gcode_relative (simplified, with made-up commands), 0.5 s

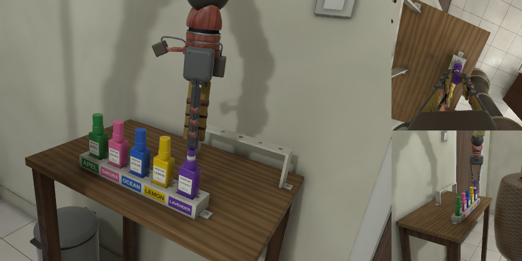R 532 -239 180, 0 1 -100, -77 -64 0, 23. Base. Camera 110 -671 433, 65 66 -38, 73 -68 9

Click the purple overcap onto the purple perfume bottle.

G91 G1 X-0.5 Y0.4 Z-23.7 A-0.2 B0.1 C-17.2 S13.1
